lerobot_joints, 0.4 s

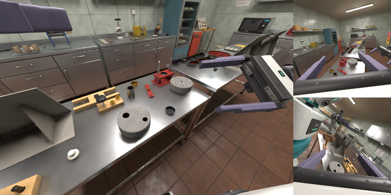R joints 5 48 37 119 -43 86 -63, 330 -240 310, 18 98 -8, 90 -14 41, 128. L joints 66 57 -9 144 -101 66 42, 386 109 444, 71 -70 -7, -70 -72 5, 128. Torso joints 237. Base. Head -13 41. Camera 152 -19 454, 74 -17 -65, -22 -98 0
{"right_j1.pos": 5.1, "right_j2.pos": 48.4, "right_j3.pos": 36.5, "right_j4.pos": 119.0, "right_j5.pos": -43.4, "right_j6.pos": 85.9, "right_j7.pos": -63.0, "right_grip.pos": 100, "left_j1.pos": 65.8, "left_j2.pos": 57.1, "left_j3.pos": -9.4, "left_j4.pos": 143.8, "left_j5.pos": -101.1, "left_j6.pos": 66.4, "left_j7.pos": 42.5, "left_grip.pos": 100, "t1.pos": 236.8, "forward.pos": 0.0, "left.pos": 0.0, "turn_left.pos": 0.0, "pan.pos": -12.7, "tilt.pos": 40.7}

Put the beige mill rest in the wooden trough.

{"right_j1.pos": 5.0, "right_j2.pos": 48.3, "right_j3.pos": 36.6, "right_j4.pos": 119.1, "right_j5.pos": -43.4, "right_j6.pos": 85.8, "right_j7.pos": -63.0, "right_grip.pos": 100, "left_j1.pos": 66.0, "left_j2.pos": 56.7, "left_j3.pos": -14.1, "left_j4.pos": 141.8, "left_j5.pos": -104.6, "left_j6.pos": 68.7, "left_j7.pos": 43.5, "left_grip.pos": 94, "t1.pos": 236.8, "forward.pos": 0.0, "left.pos": 0.0, "turn_left.pos": 0.0, "pan.pos": -12.7, "tilt.pos": 40.7}
